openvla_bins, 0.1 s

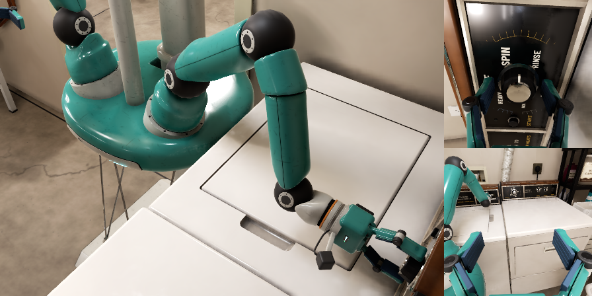R -455 -233 971, 68 56 -47, -73 44 -52, 96. L 321 200 826, 81 50 -31, -12 66 74, 68. Camera 1715, 0 -72 -69

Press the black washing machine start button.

128 128 128 128 128 128 255 123 124 130 128 128 128 181
